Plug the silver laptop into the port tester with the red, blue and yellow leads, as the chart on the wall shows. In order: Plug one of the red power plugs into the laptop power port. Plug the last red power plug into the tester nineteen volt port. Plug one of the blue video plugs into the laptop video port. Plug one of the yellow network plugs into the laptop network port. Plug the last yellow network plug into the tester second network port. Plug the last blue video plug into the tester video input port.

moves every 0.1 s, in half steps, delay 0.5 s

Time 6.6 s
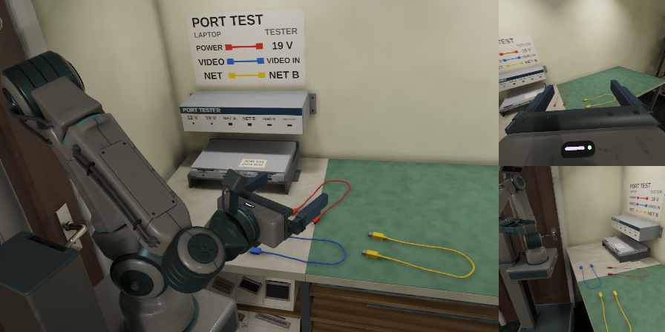C529 R508596393564507577577503436110e415545399

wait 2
R501502504496498498500
R504508510492494497500
R508514517485488495500
R510518523478484493500
R510524529472480490500
R509528535468474486500
R512534540464466484500
R513540545461460481500
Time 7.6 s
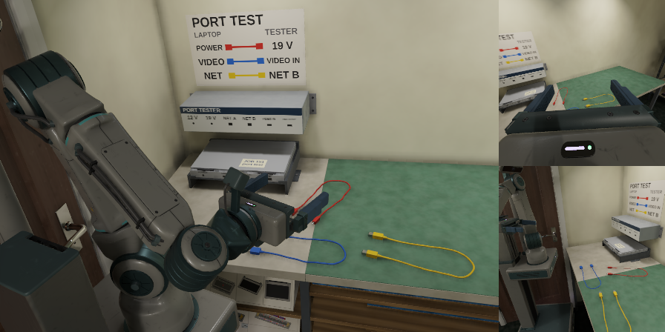C529 R509597395561510579579498439110e417545398

R511544549459454475500
R509548551458448471500
R507552553458440468500
R506556554461432465500
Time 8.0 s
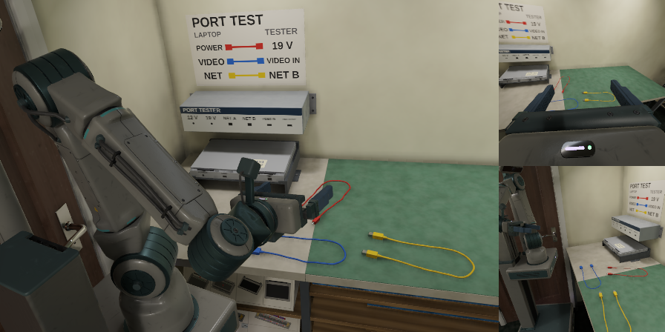C529 R511603402547524585588478458110e423544397

R504558553462424461500
R501560552468416459500
R499560552473408457500e571508517
R501562552480402456500
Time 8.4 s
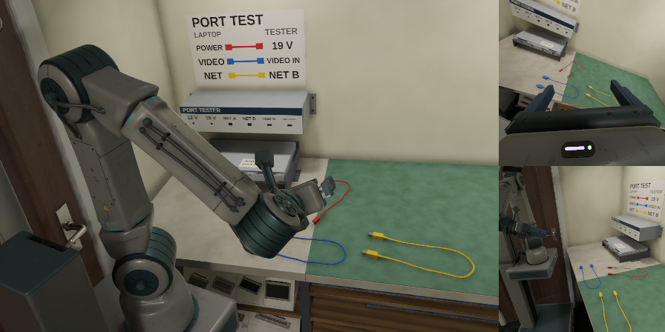C529 R513613412521543588589454502110e434544398

R502560550487396455500
R501560552494390457500
R503558554499386460500
R506558554508384464500e568526531
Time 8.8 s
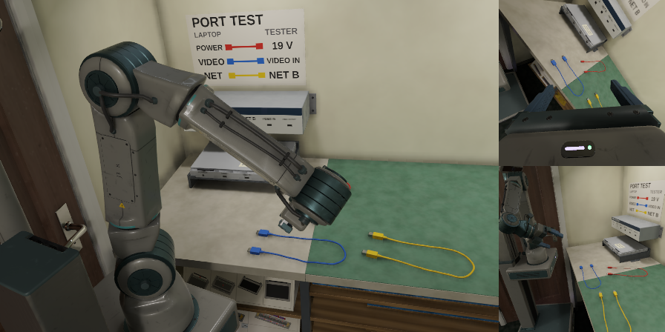C529 R513625424486563577553439559110e449545402

R508556557514382468500e566530532
R511554560518380473500e563532537
R511552566524378476500e560534543
R512550570528380480500
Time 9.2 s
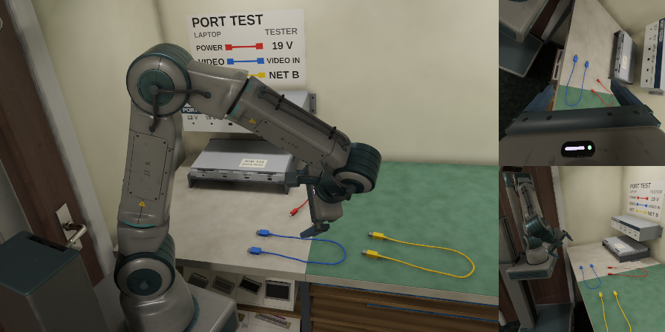C529 R514637434457576549477438575110e463549407

R512548573531382486500
R511548579530384492500
R508546581531386496500
R507542585533390498500
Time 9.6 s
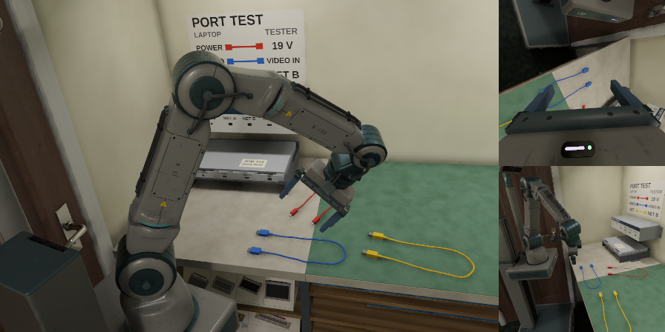C529 R516649447445582515420443519110e477555415

R504540585533396500500
R500538586531402502500e532540539
R498534585530408503500
R497530583528414504500
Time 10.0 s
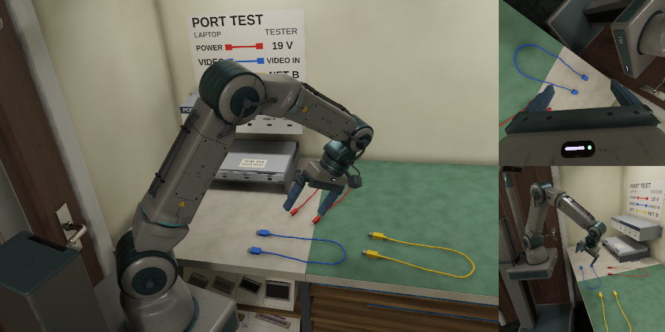C529 R519659463450585487435453441110e487564425

R493526582527420506500
R491524577524426506500
R490520570521434505500
R489518563520440504500e513530526
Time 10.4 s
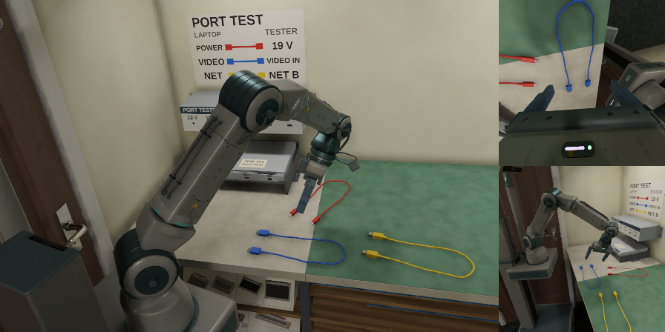C529 R519666480463589475494471405110e494572434

R488516556517448504500e512528519
R492514548514456504500
R492510542513464502500
R491508532510472502500
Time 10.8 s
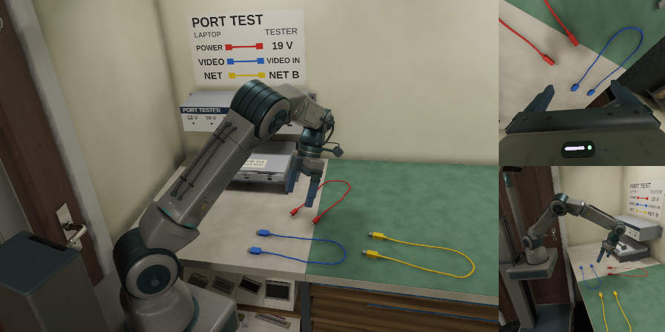C529 R518671497473592473546487412110e496580443

R493504522507480502500
R496504514504488502500
R498502507503494500500
R500500503
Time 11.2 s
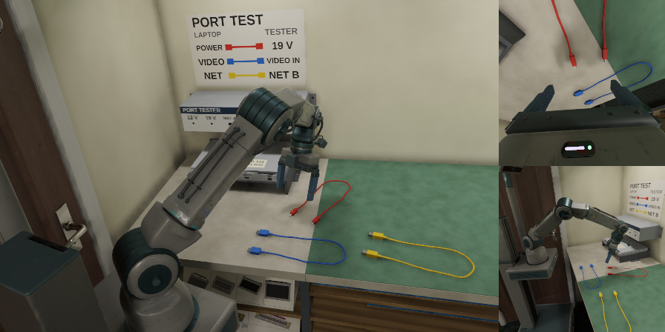C529 R516675507480594474573497432110e498585447

hold
hold
R501510499500502500460
R503522497500504500460
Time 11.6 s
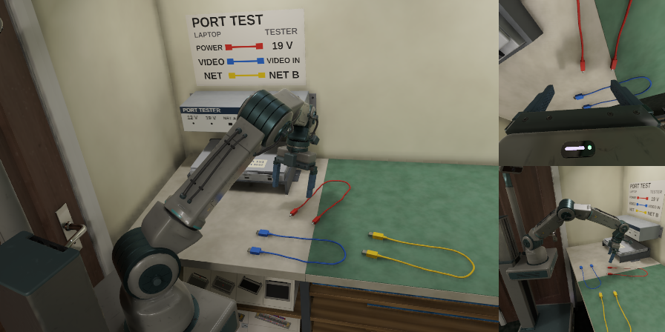C529 R515675511481595476580500440110e498586448

R504542496499506499460
R504558496499506499500
R504564496500506500500
R504558499500504500460
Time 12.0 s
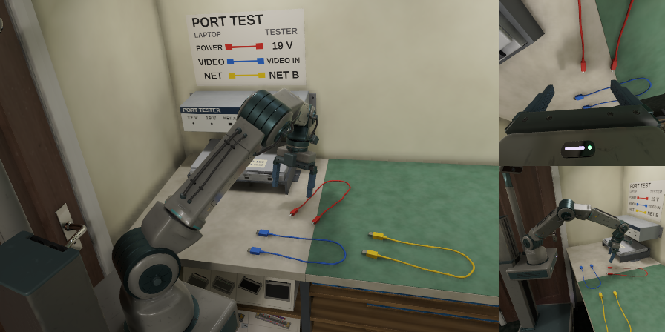C529 R515676511482595476580500440110e498586448

R503546497500504500460
R500534500500502500464
R500524500
R500516500
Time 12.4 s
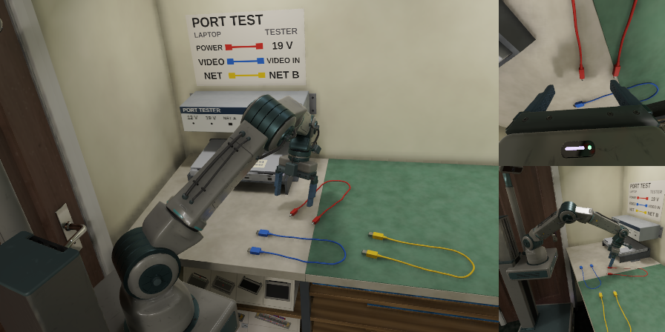C529 R516685510481595476577499437092e500589450

R500508500
hold
hold
R500506500500500500468
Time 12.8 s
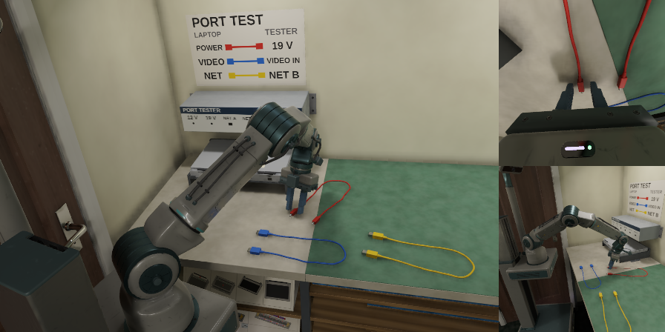C529 R516694510480595476576500435032e502595452

hold
hold
hold
R499498499
R499488499
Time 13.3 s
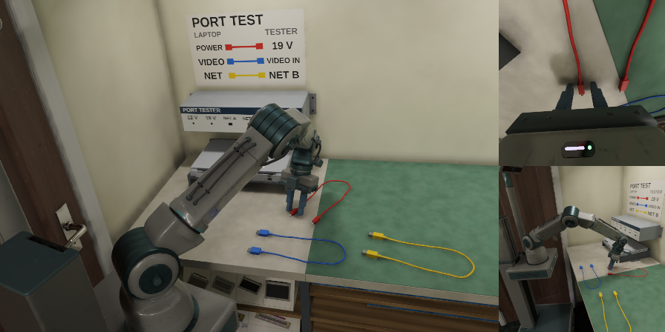C529 R516695510480595477576500435032e503595452

R497464500500504500500
R496436501500510500500
R483424505500526500500
R465428509500544500500
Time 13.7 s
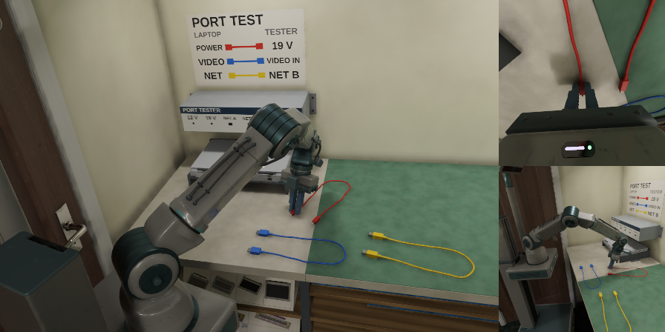C529 R516695510480595477576500435010e502595452

R448448514500556500500
R440470517499560501500
R434490519499560501500
R435498521500560500500
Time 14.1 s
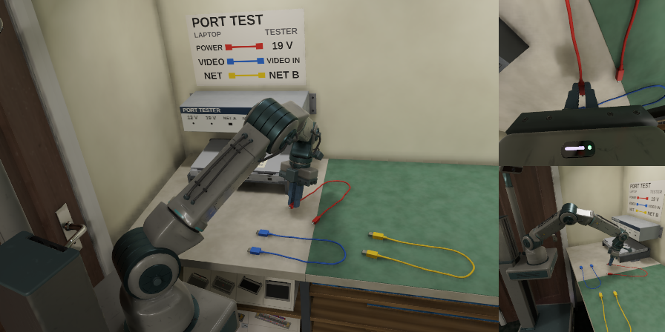C529 R515684510479595479570500429010e500589449

R432498520500562500500
R434498519501562501500
R437498519500560500500
R437498519500560500500
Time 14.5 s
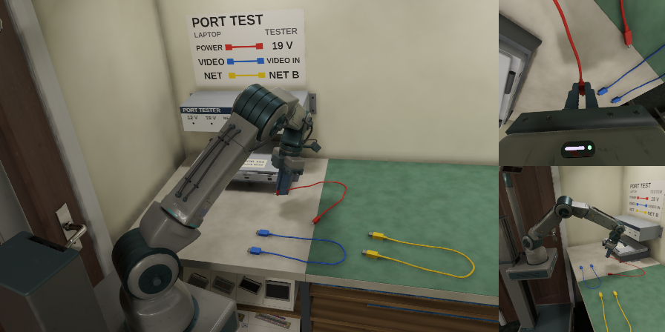C529 R503677514472595489535499406010e494580447

R435498521500560500500
R437500519500560500500
R437500519500560500500
R438500521500562500500
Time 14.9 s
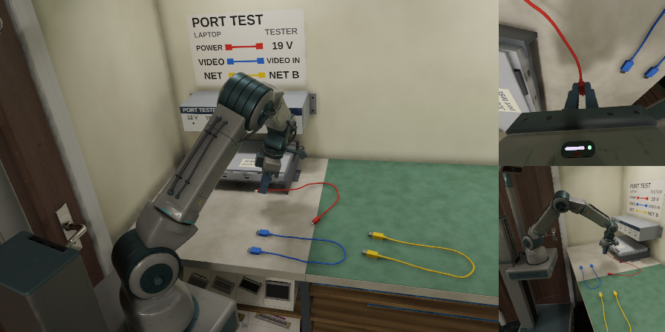C529 R491677517470595501497500400010e489575446

R438498521501562501500
R438498518501560501500
R440500517500560500500
R438500518500560500500
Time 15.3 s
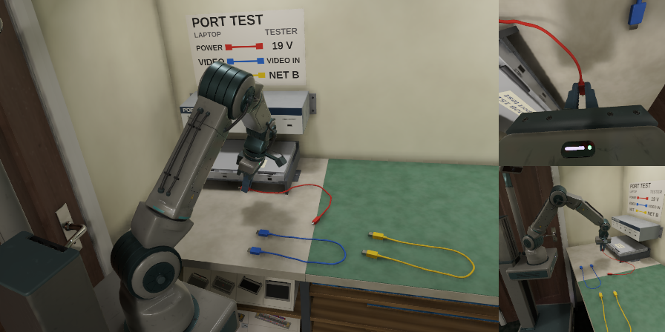C529 R476677522474595514450499413010e478566446

R438498518500560500500
R440498517500562500500
R440498517499562501500
R440500517499562501500
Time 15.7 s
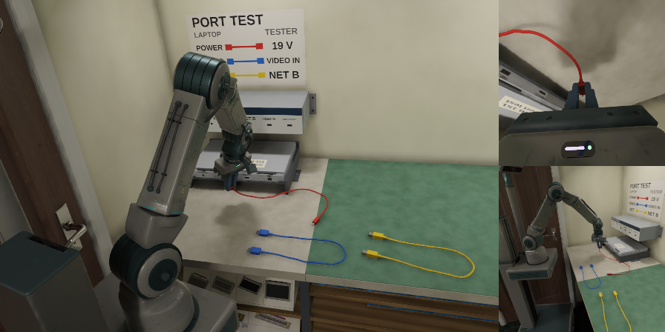C529 R464676526482595525418500443010e465561448

R438502521500558500500
R433506525501556499500
R441514536500544500500
R463524549499526499500
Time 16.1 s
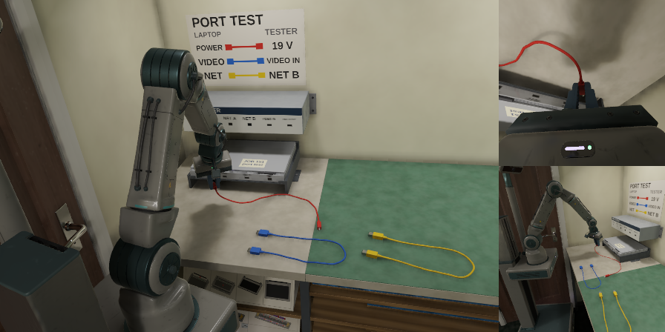C529 R451676530494595530401499483010e448558451

R487528552500512500500
R499524538
R503514521
R502504509500500500500
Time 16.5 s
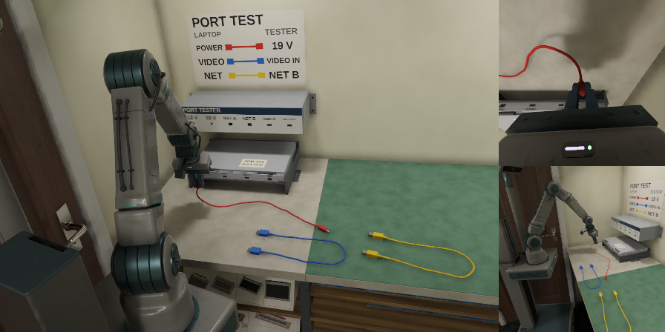C529 R438678535506595530402499521010e428559456

hold
hold
hold
R504500507
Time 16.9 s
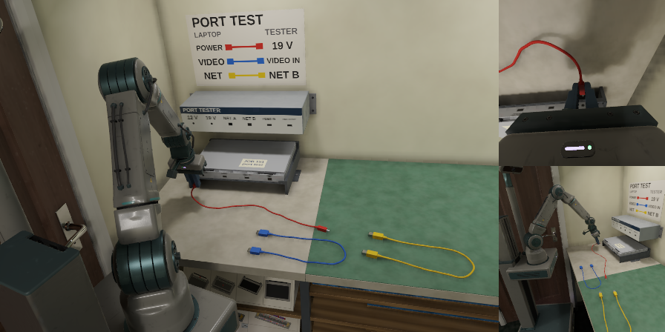C529 R437682543507595530404499526010e425565463

R508500517
R513500529503500500500
R514500533
R510500529
R505500520
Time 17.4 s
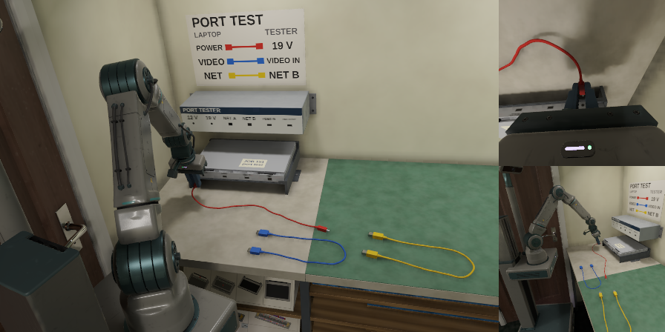C529 R437682544507595530404499526010e425566464

R505500514
R506500513501500499500
R506500516
R506500519504500499500
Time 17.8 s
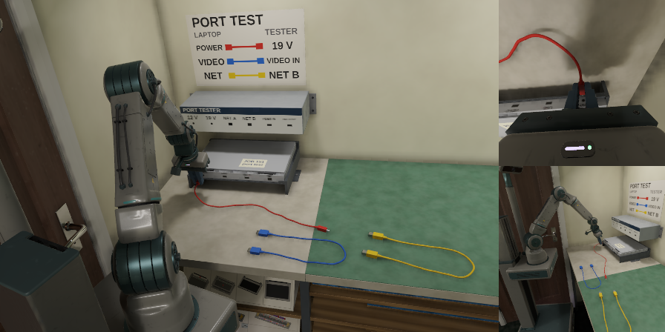C529 R439683550507595531404499526010e427568467

R506500522
R507500523507502499500
R506500522
hold
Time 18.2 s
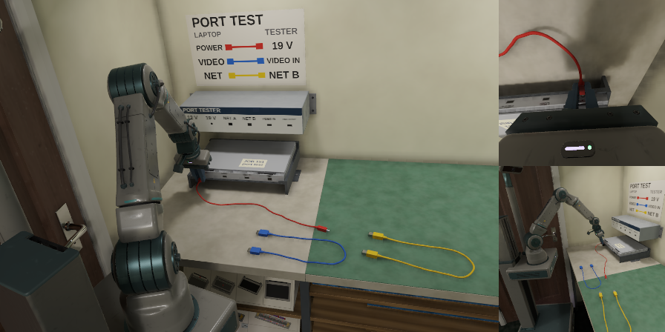C529 R440683553508595531404499526010e427570469

hold
R502500509
R501500504501500499500
R501500499500500500500
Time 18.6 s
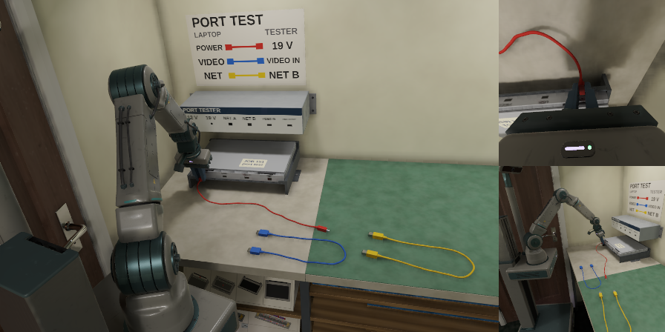C529 R441683555508594532404499527011e427571469

R500500494
hold
hold
R500500494497500500521
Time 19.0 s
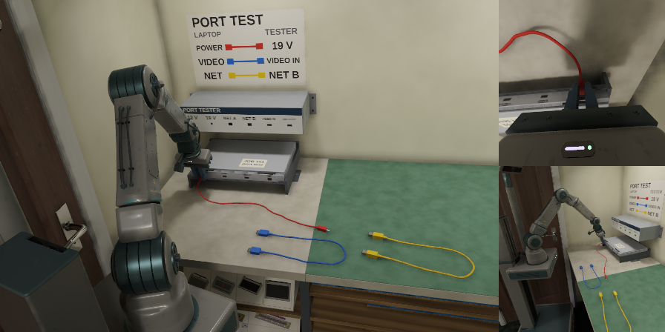C529 R441683555508594533404499527010e427571469

hold
hold
hold
hold
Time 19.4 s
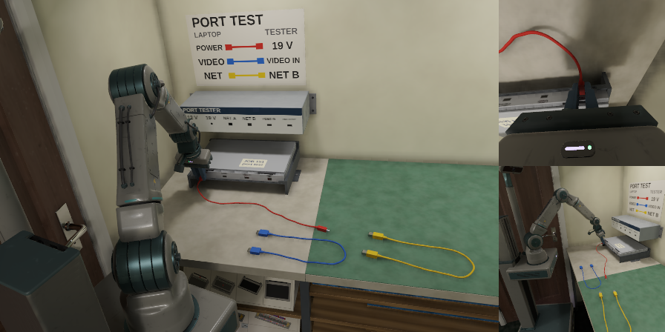C529 R441683555508594533404499527010e427570469

hold
R500490494
R498476486
R500452470
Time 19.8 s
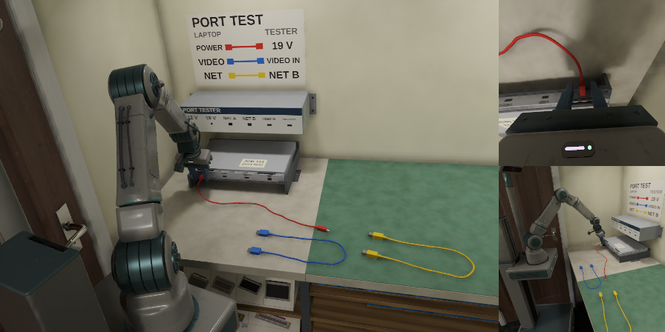C529 R441683554508594532404499527031e427570469

R511440455500504500500
R546452440500520500500
R583476431500538500500
R601496433500552500500
R604504436501560499500
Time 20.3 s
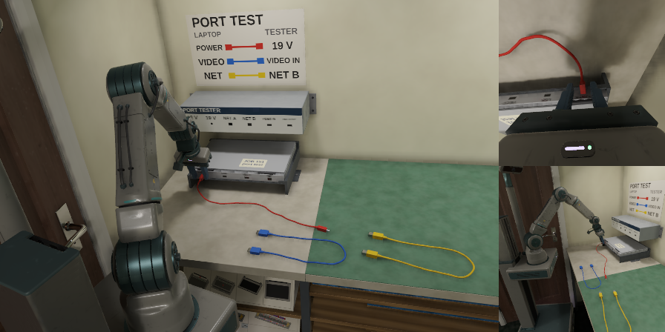C529 R440678551508594532404499527031e427566465

R601508439500564497500
R601508439500564497500
R601508439500564500500
R601510436500564500500
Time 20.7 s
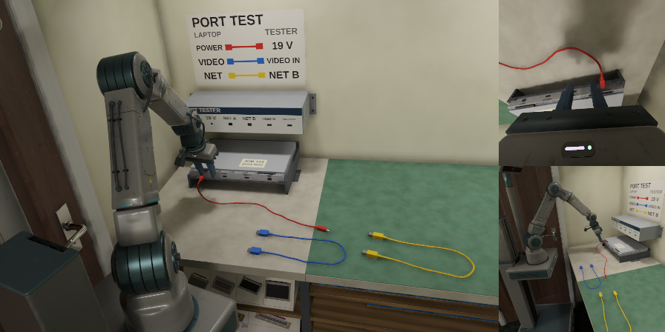C529 R452671540514594530410499544031e428560457

R601508436499564499500
R600508437500564497500
R598508439500564497500
R600508437499562499500
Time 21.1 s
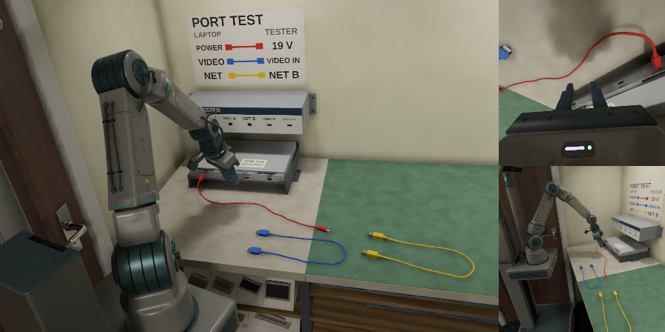C529 R475673525527594520443499582031e427559456

R597506437499562499500
R597508435499564499500
R597508435499562499500
R597508437499558499500
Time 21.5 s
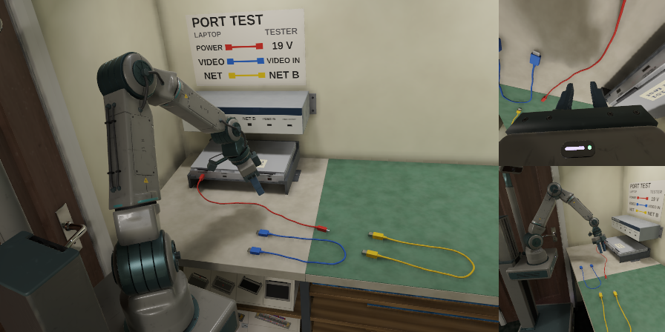C529 R496675512534594506486499599031e428563460

R590506441499546499500
R579506448499530499500
R557504462501514499500
R537502478501504499500
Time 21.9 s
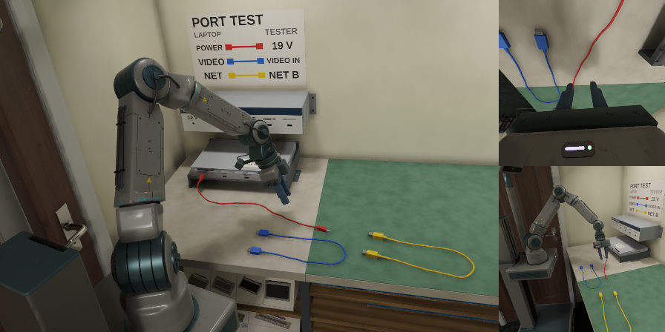C529 R513676500534594491525500597031e433567466

R518500490
hold
hold
hold
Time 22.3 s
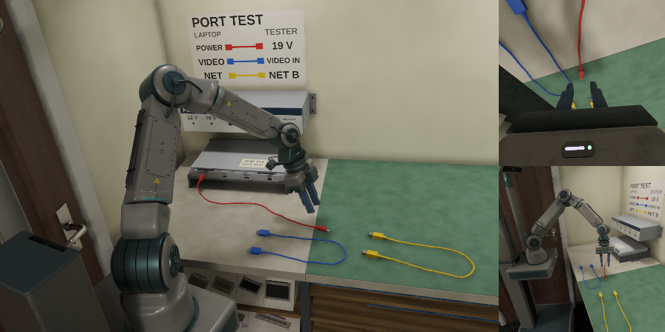C529 R532678488531593481552500585031e445574472

R500512500
R500528500
R500548497
R500562497
R501562499
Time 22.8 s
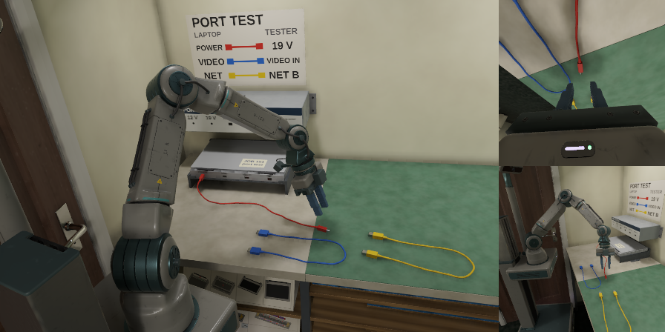C529 R534678486531593481552499585031e447574472

R500552500
R500536500
R500522500
R500510500
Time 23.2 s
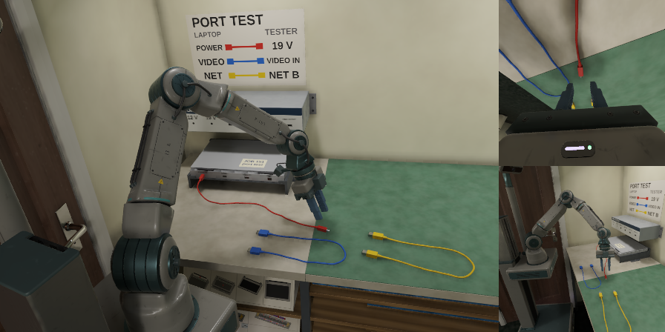C529 R534683486531593481552500585031e448577474

hold
hold
R500506500500498500468
hold
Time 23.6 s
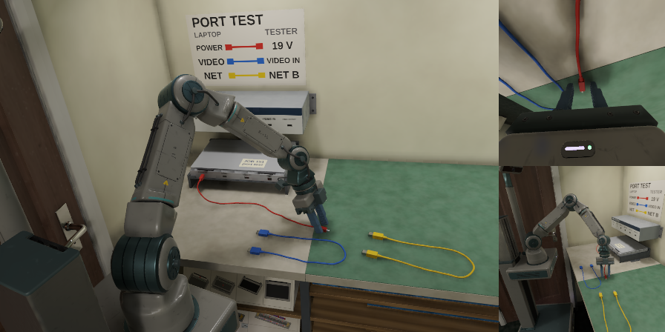C529 R535694486531593481552500585032e452583478

hold
hold
R503500500
R503488500
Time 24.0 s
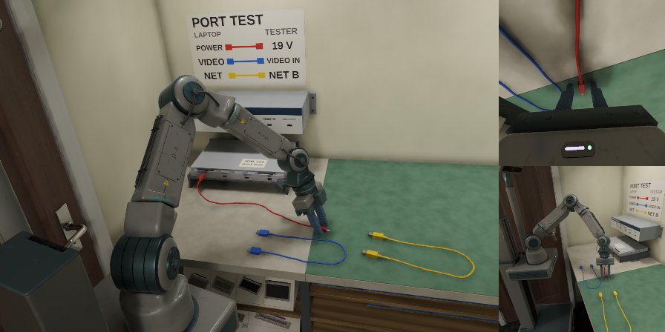C529 R534694486531593481552500585031e452583478

R501462501e486482491
R499430501500496500500e476466479
R485408513500484500500
R466400531500468500500
R439410552500454500500
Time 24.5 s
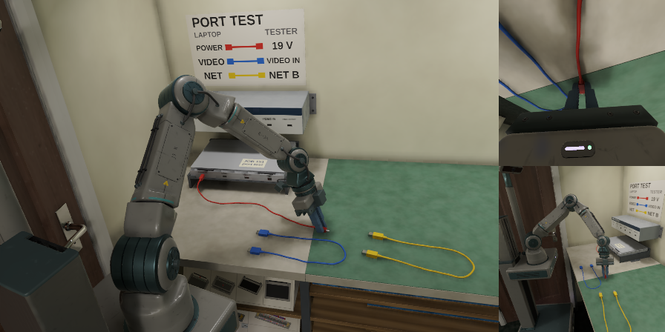C529 R534694486531593481552500586010e452582477

R417434569500446500500
R405456583500440500500
R400466587499438501500
R398468586500440500500
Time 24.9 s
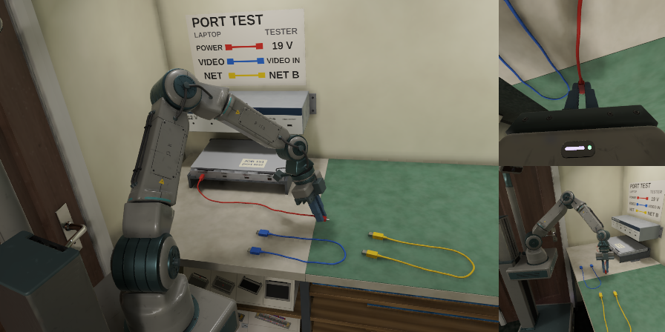C529 R533680488533593484545499589010e445572470

R398468586500440500500
R396468585500438500500
R396468585500438500500
R396468585501440501500
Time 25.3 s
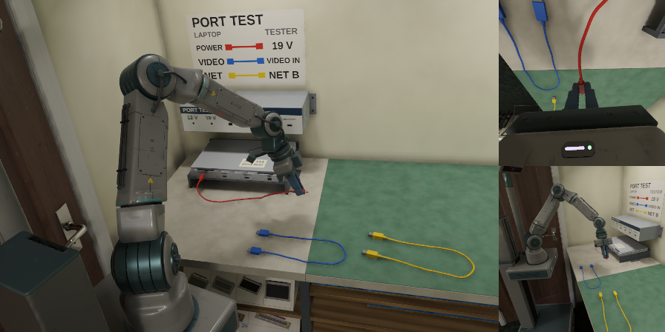C529 R515667503536593498507499600010e434562460

R393468585501440501500
R396468585501438501500
R395468583500438500500
R395468583500440500500
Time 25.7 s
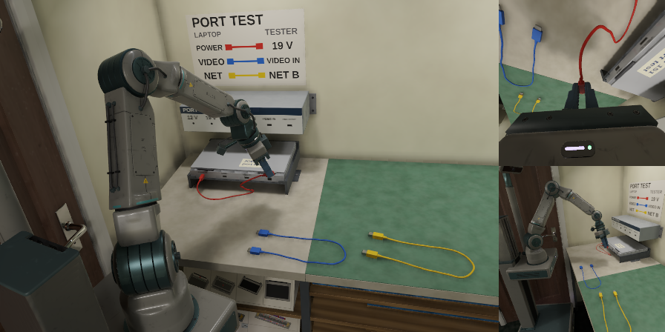C529 R494660521534593513463500593010e429558453

R392468583501440501500
R405472583501448501500
R425476581501460501500
R452484581501474501500
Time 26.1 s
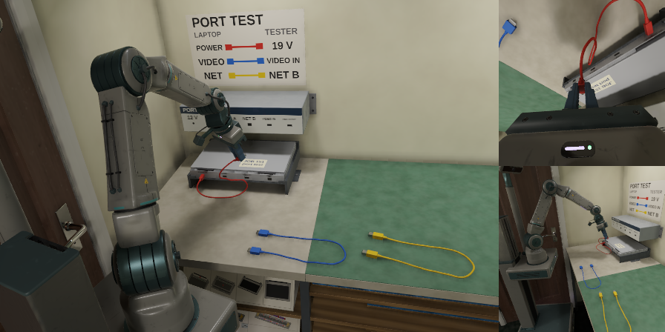C529 R475654536526593525431500572010e428557451

R480490580501488501500
R501496567500496500500
R509498549500498500500
R506498527
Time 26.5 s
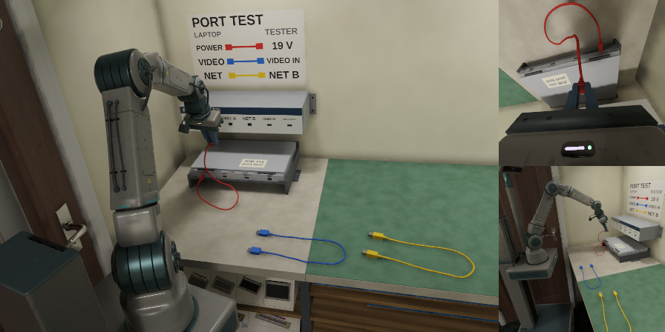C529 R452647556513593534406500535010e428560457

hold
R501500501
hold
hold
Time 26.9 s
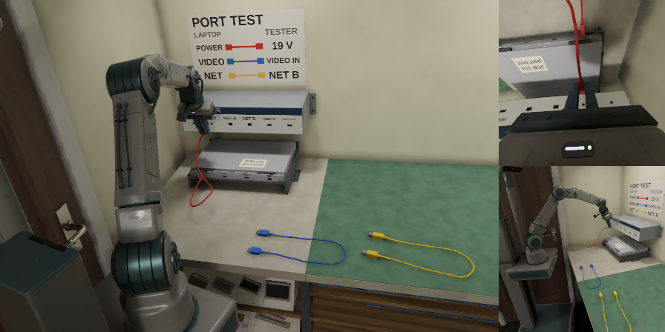C529 R448645571509593535404500527010e430568467

hold
hold
hold
hold
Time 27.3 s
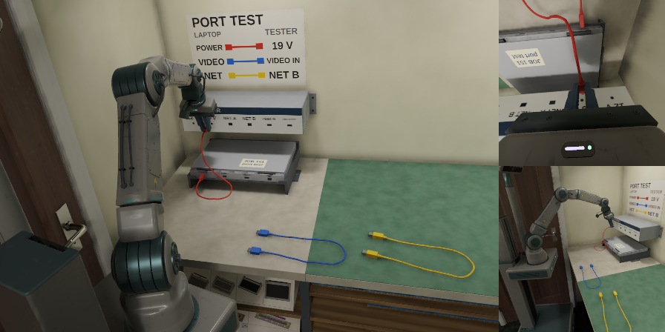C529 R449645573509593535404499526010e430569468

hold
hold
hold
R505500509503500500500
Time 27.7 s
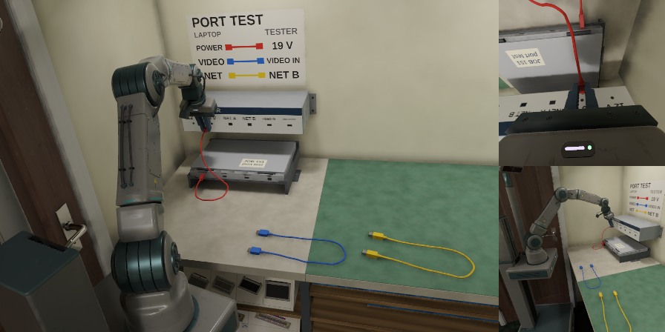C529 R449645573509593535404499526010e430569468

R510500518
R510500520
R509500519501500499500
R505500517
